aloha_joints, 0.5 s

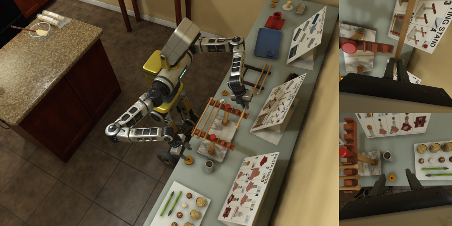R joints 91 108 -82 133 -92 70 17, 338 -389 263, 45 8 -89, 17 -99 0, 55. L joints 105 13 -91 87 -99 87 166, 515 1 315, 40 2 -92, 92 2 40, 10. Torso joints 458. Base. Camera 633 -856 1572, -33 42 -84, 87 49 -10
[1.833, 0.224, -1.595, 1.517, -1.719, 1.521, 2.894, 0.09, 1.582, 1.879, -1.429, 2.322, -1.599, 1.228, 0.290, 0.50, 0.458, 0.000, 0.000, 0.000]

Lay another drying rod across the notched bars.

[1.761, -0.122, -1.630, 1.144, -1.769, 1.461, 2.879, 0.00, 1.583, 1.878, -1.428, 2.322, -1.599, 1.228, 0.292, 0.50, 0.458, 0.000, 0.000, 0.000]
